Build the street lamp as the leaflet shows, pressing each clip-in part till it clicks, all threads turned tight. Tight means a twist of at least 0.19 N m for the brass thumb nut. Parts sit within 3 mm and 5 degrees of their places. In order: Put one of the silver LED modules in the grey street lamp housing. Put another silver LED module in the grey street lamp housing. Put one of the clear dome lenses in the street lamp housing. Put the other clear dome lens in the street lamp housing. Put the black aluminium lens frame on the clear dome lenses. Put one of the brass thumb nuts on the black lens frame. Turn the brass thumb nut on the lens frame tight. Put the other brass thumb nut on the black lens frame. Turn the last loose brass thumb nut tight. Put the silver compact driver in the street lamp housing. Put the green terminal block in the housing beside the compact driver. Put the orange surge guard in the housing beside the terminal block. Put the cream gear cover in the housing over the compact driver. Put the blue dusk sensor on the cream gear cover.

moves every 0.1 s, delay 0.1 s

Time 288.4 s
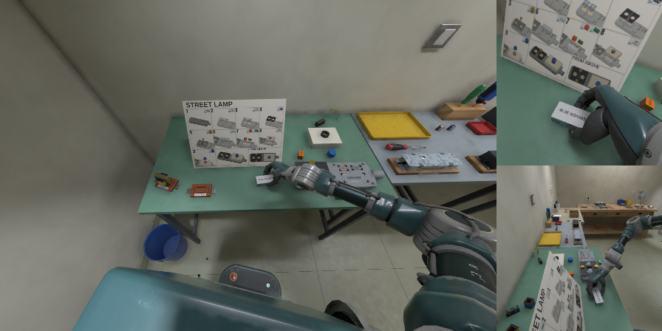C555 R520659341458591495486500599035t515522624i524571625m507572625r490540563l479539556e604591267

Rr500500497l500500498
Rr500500497l500500498
R500494499
R502483499
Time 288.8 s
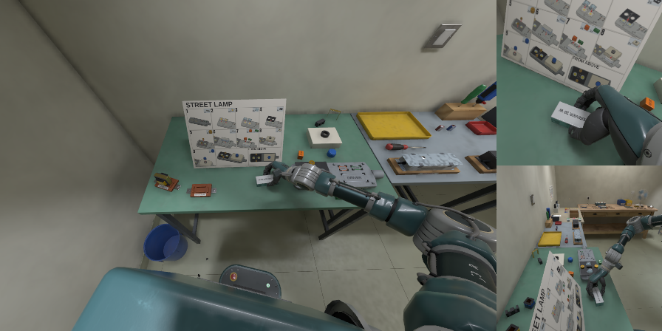C555 R520659341458591495486499599035t515521624i524571626m506571625r490540559l479539553e604591267

R510471500t502521495m500490497r500501498l500501498
R521461500500501500500e519470493
R534460499e523464487
R544464499500502500500r499501499l500501499e524464481
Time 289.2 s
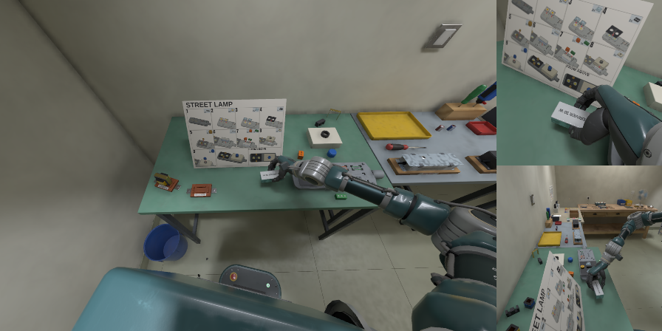C555 R527647341458591495487500599035t515521624i524571626m507571625r490541557l479540551e608584265

R551472499
R554477499500502500500
R556481499500502500500r500502499
R556485499500502500500
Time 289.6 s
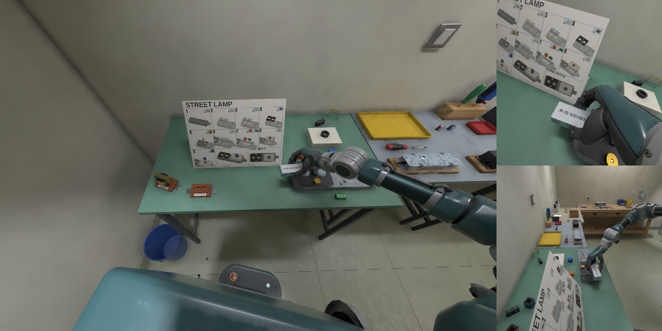C555 R547637341458591496490500599035t515521624i524571626m507571625r490542556l478541551e617571256

R557489499
R557492499500502500500
R558495499
R558498498500502500500
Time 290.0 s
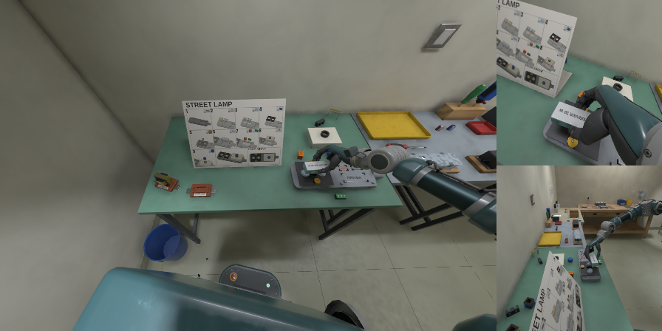C555 R570633341458590497492500600035t515521624i524571626m507571625r490543556l478541551e621566246

R558500499500502500500e503498487
R557503498500502499500e501501493
R557507499500502499500e500503498
R556512498
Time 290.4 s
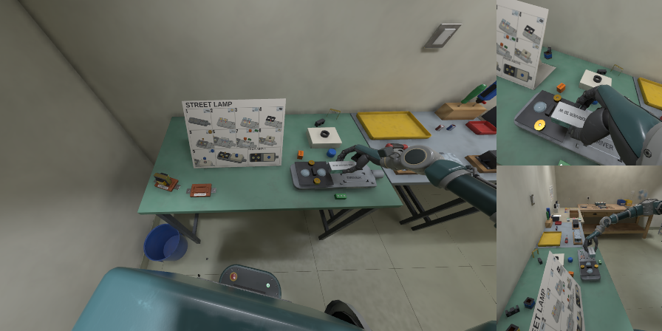C555 R594634342458591498495500600035t515521624i524571626m507571625r490543556l478541551e622566240

R551517499500501500500
R541520499500501500500
R528523498500501499500
R515520498500501499500
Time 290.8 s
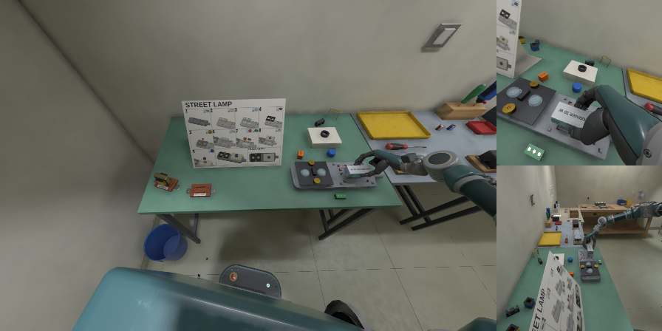C555 R613641342457590499496500600035t515521624i524571626m507571625r490543556l478541551e621569242

R506514499
hold
hold
R498498499
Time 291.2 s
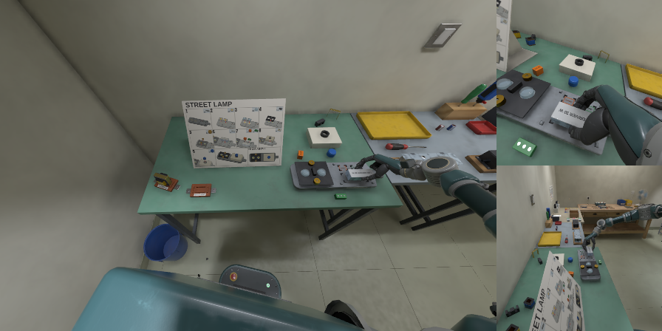C555 R616646342457590499497500600035t515521624i524571626m507571625r490543556l478541551e620573244

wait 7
R499497500
Rt503521495
hold
hold
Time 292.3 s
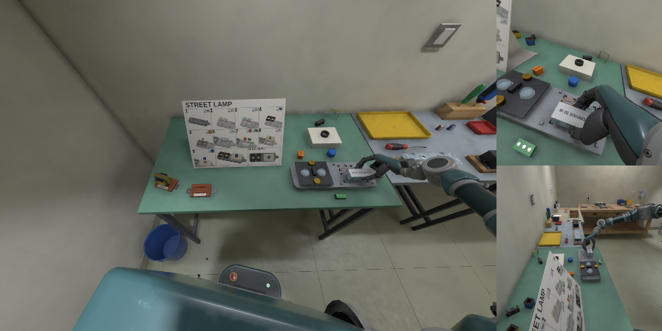C555 R616646342458591499497500600035t515521624i524571626m507571625r490543556l478541551e620573244

R498499499
R497500500
R495501501501500500500
R495503502
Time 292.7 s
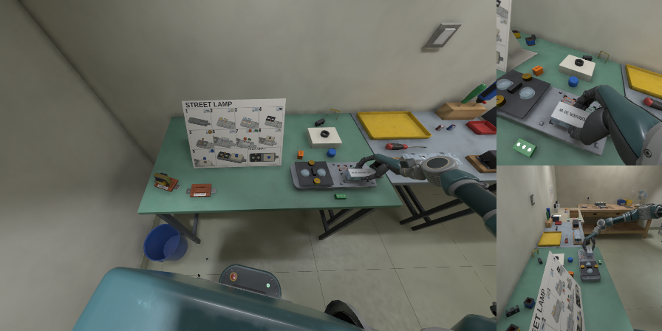C555 R616646342458591499497500600035t516521624i524571626m507571625r490543556l478541551e620573244

R496504501
R497504500
R498503499
R499503499
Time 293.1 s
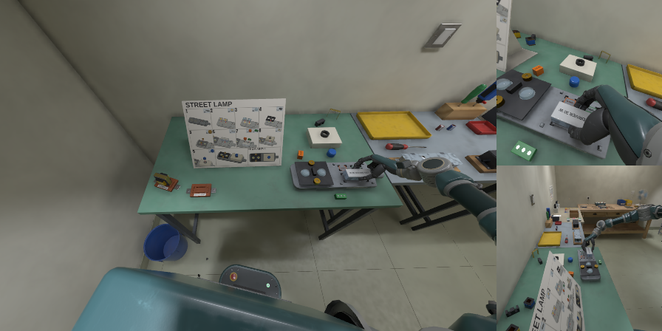C555 R615648343457590500497499600035t516521624i524571626m507571625r490543556l478541551e619574245

R499502499
R499502499
R499502499
R499502499
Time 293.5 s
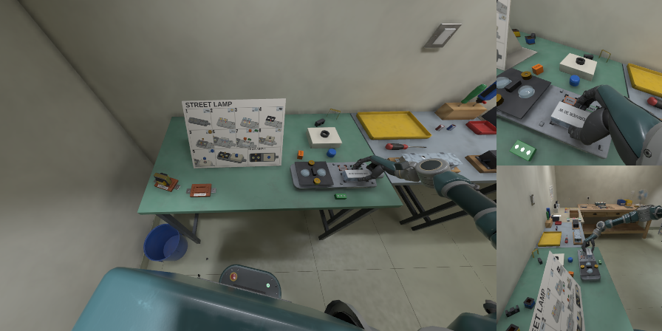C555 R615650343457590500497499600035t516521624i524571626m507571625r490543556l478541551e619575245

R498502499
R498503499
hold
hold
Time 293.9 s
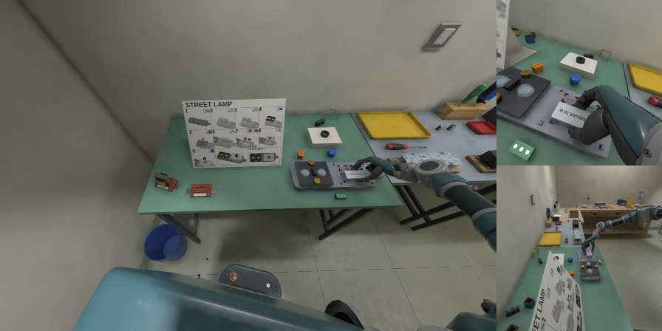C555 R615651343457591500497499600035t515521624i524571626m507571625r490543556l478541551e619576246

R498498499
hold
hold
hold
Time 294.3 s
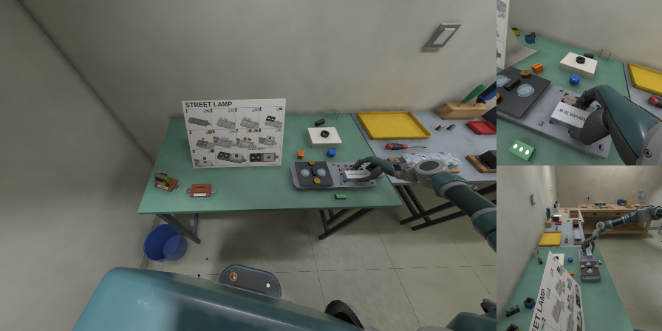C555 R615651343457590500497499600035t515521624i524571626m507571625r490543556l478541551e619576246

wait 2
R499500499t503530491i498484496m499486495l500500501
R499503499t505541484i497479493m499481492
R498506499t505541483i497478493m499480492
R498508499t505542483i497477493m499479492
R499511499
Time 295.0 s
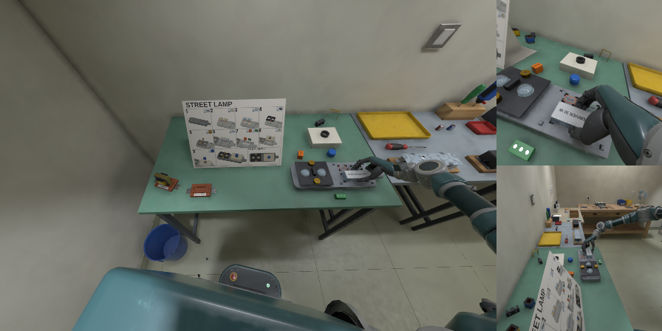C555 R615651343457590500497498600034t516522624i524570625m507570625r490543556l478541551e619576247

R499513499500500499500
R498516499
R498517499
R498518499
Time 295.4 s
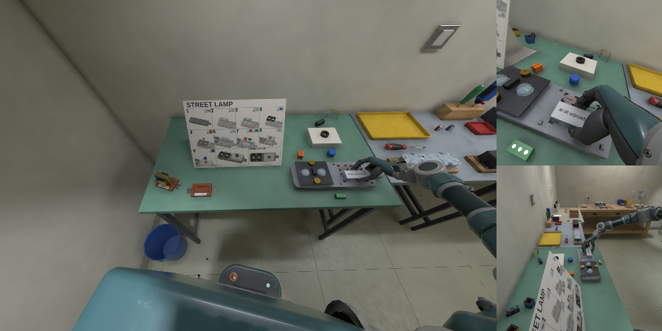C555 R616652344458591501497497600034t517521624i524570625m507570625r490543556l478541551e619578248

R498519499
R498520498
hold
hold
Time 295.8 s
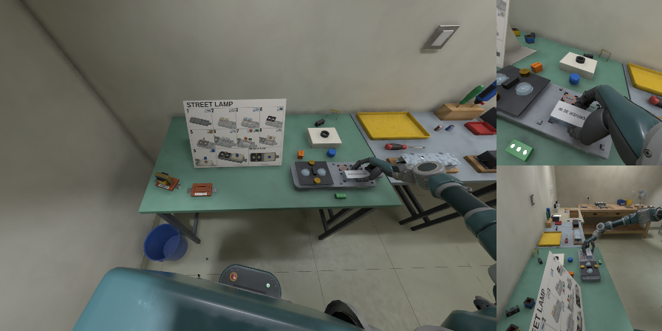C555 R616653345457590502497497600034t518521624i524569625m507569625r490543556l478541551e619579249

hold
R498501501
R497502499t501533489i498483495m499485495
R497501499t500512498i500494499m500494499
R497499498t501500500i500501500m500501500
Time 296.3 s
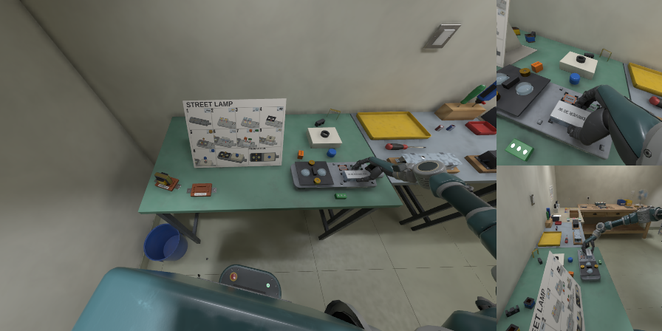C555 R616653344458591500497498600034t518520625i523569625m507569625r490543556l478541551e618578248

Rt501499500i500502500m500502500
R497498498i500502500m500502500
R499492498t501499500i500503500m500502500
R501485499t500496500i500506500m500505500r500499501l500499501
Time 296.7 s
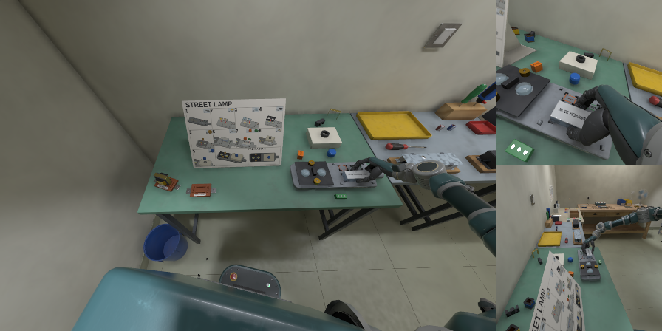C555 R615653343458591500497498600039t518518625i524571626m507571625r490543556l478541551e618577246

R503480499t498493500i500509500m500510500r500500503l501499504
R502481500t497495500i500507500m500507500r500498506l501499503
R501488499t498498500r500499503l501498504
R500495500t498500500r500497504l500499504
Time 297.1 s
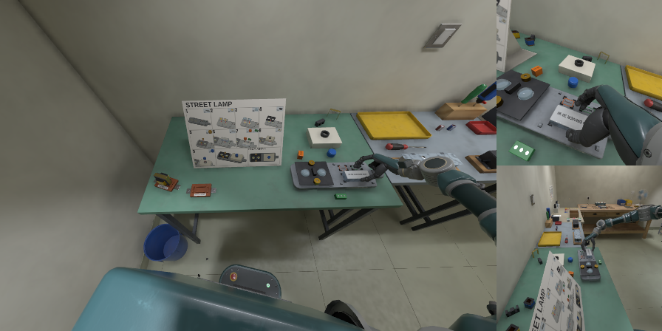C555 R616646343458591500497498600053t517513625i524580626m507580625r490542559l478540554e620574245

Rt499501500r500498504l500499504
Rl500501503
Rl501500502
Rt500499500i500501500m499499500
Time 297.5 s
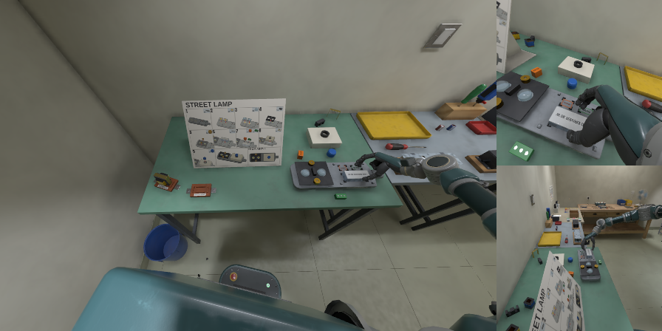C555 R617645343458591500497498600053t515513625i524581626m507580625r490539564l478539559e620574245

Rt500494501i498507501m499490497
Rt500485501i495516501m498471479r500500501
Rt500479499i494521499m499466460r500501501
Rt500481497i493517497m501477460
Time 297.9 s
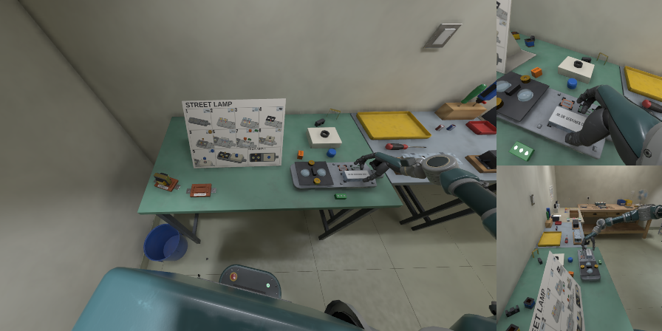C555 R617645343458591500497498600059t515503626i521593627m505559613r490539565l479539560e620574245

Ri496509497m501491474
Rm501498487
hold
Rm500500496
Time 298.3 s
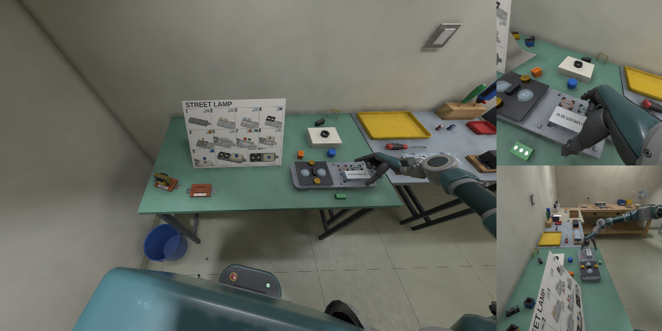C555 R617645343458591500497498600071t515488623i516603625m506543577r490540566l479539560e620574245

Rt500504501i500499500
R496494494t500512502i500493501
R493489488500501500500t500517501i499489500
R492488484500507500500t500514500
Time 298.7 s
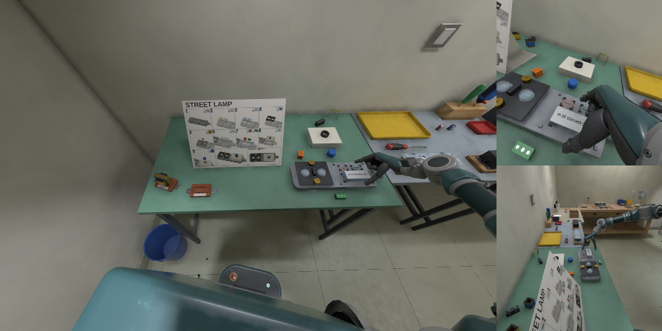C555 R616644342458591500497499600060t515495624i516596627m506544575r490540566l479539560e620573244

R492492485500514500500t500511500i500496499
R491496486500519499500t500505500i500494499
R490498487500521499500t500504500i500496500
R490498488500520500500
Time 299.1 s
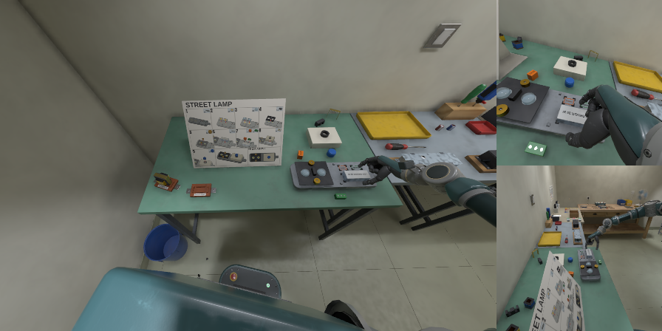C555 R613642337460591508517499599043t515508624i515587626m506544575r490540566l479539560e623567234

R490498489500518500500t500503500i500498500
R490499489499516500500t500514499i501486499m500500498r500500499l500500499
R490500489499516500500t500501500i500497500m500500499r500500501l500501500
R491501489500517500500l501500500
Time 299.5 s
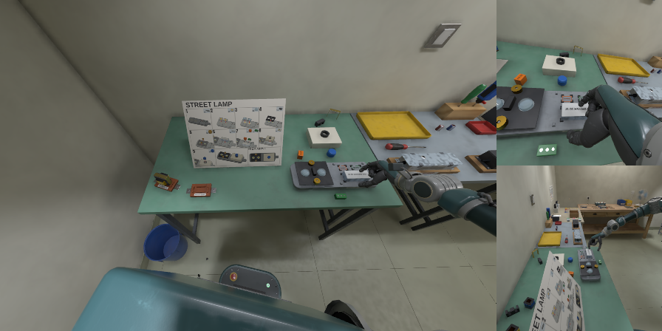C555 R610642333463591517540499592030t515516624i515579625m506544574r490540565l479539559e624562228

R490501489500519500500m500500501r500500501l500500501
R490500488500520500500
R490500488500521500500
R490501488500521500500t500499500
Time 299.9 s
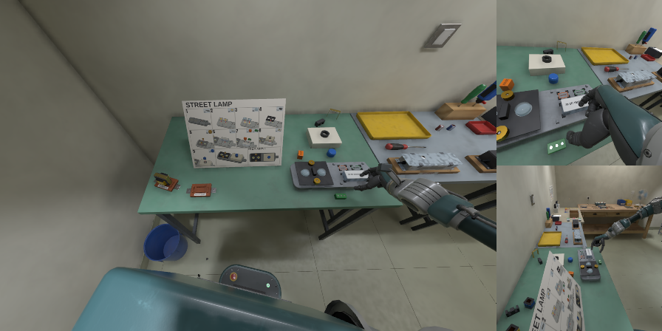C555 R607642329469592525562499578038t515511624i515583625m506544574r490540566l479539560e624562224

R490502488499521500500
R490502489499521500500
R489502489499521500500
R489503489500520500500
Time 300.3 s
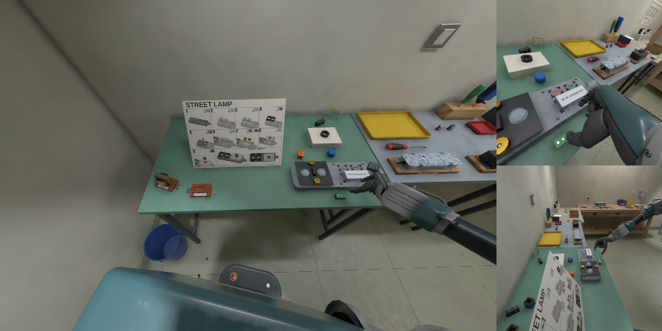C555 R604643325478592533582500557038t515510624i515583625m506544574r490540566l479539560e624564224

R489504488499520500500
R490504488499521500500
R489504489499521500500
R489505489499520500500
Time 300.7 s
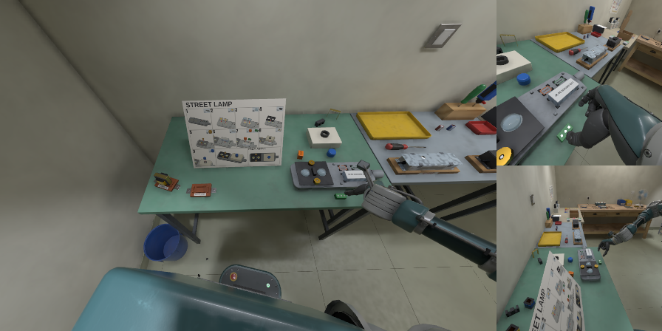C555 R601644320488592537595500531038t515510624i515583625m506544574r490540566l479539560e623569228

R489506490499520500500
R490506491499520500500
R491509493499516500500
R492511494499510500500
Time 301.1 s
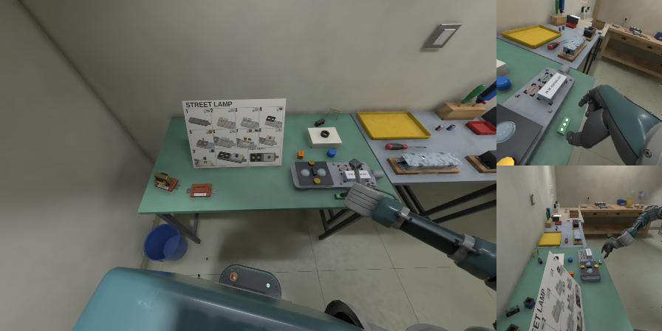C555 R598647317498593538600501504038t515510624i515583625m506544574r490540566l479539560e621575235

R495509496
hold
hold
R498499499
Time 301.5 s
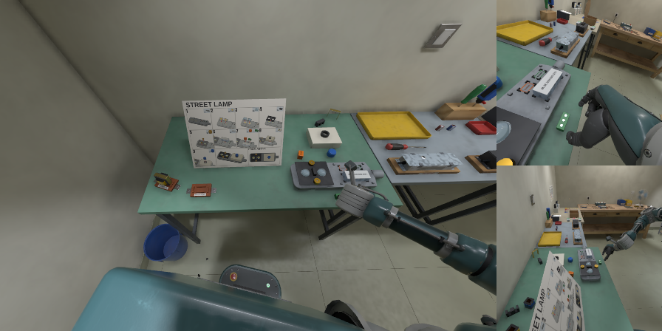C555 R597650315500593537600501498038t515510624i515583625m506544574r490540566l479539560e620579238

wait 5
R499500500
hold
R499500499
hold
hold
hold
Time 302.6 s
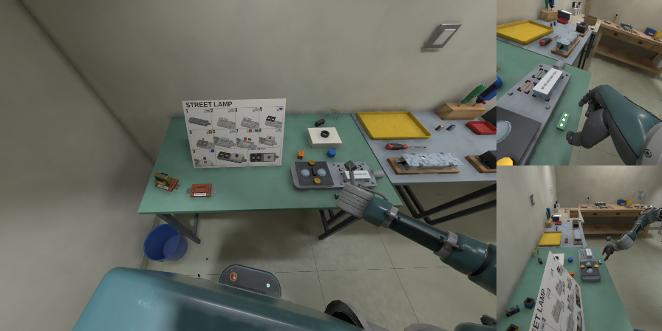C555 R596650315500593537600501499038t515510624i515583625m506544574r490540566l479539560e620579238

R499506505
R498513510500499499500
R497519513
R497520511501498499500
